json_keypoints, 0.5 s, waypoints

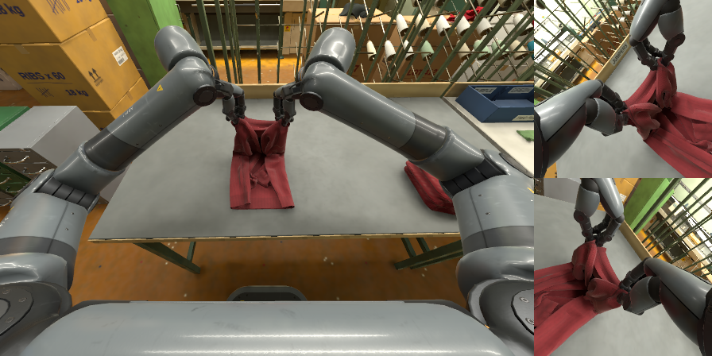R 583 -51 155, -1 0 -100, 87 49 -1, 0, tips 18 45 121, 24 57 124, 6 57 124, -13 51 121. L 586 94 157, -2 0 -100, -90 44 2, 0, tips 18 -48 120, 25 -60 125, 6 -58 125, -13 -52 121. Base. Head 0 53. Camera 134 0 481, 60 0 -80, 0 -100 0
{"right": {"points": [583.6, -50.6, 274.8, 573.8, -55.8, 154.9, 591.3, -46.1, 154.7], "thumb": [17.6, 45.1, 120.8], "index": [24.4, 57.0, 124.5], "middle": [5.6, 56.8, 124.5], "ring": [-12.9, 50.7, 121.3]}, "left": {"points": [588.6, 94.1, 276.7, 577.3, 98.1, 156.9, 595.3, 89.3, 156.6], "thumb": [17.5, -48.2, 119.7], "index": [24.6, -60.0, 125.4], "middle": [5.6, -58.3, 124.9], "ring": [-13.0, -51.7, 121.4]}, "base": [0.0, 0.0, 0.000], "head": [-0.001, 0.925]}

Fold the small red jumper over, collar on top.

{"right": {"points": [575.8, -50.6, 279.7, 566.0, -55.8, 159.8, 583.6, -46.1, 159.6], "thumb": [22.6, 74.0, 103.8], "index": [22.4, 35.0, 114.1], "middle": [5.6, 44.9, 118.3], "ring": [-13.1, 51.6, 121.3]}, "left": {"points": [581.1, 94.2, 280.9, 570.4, 98.2, 161.0, 588.4, 89.4, 160.8], "thumb": [21.6, -73.1, 105.2], "index": [22.6, -35.0, 114.2], "middle": [5.6, -45.4, 118.8], "ring": [-13.1, -51.7, 121.4]}, "base": [-72.4, 0.0, 0.000]}
